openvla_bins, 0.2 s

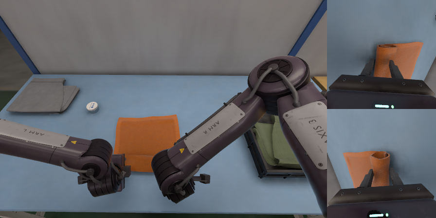R 35 222 619, -2 13 99, 5 99 -13, 46. L -157 224 624, -2 18 98, -4 -98 18, 45. Base. Head 0 49. Camera 647, 0 -66 -75

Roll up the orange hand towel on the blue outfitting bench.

128 130 127 135 128 128 101 128 131 126 136 126 129 97 128 128 128 128 128
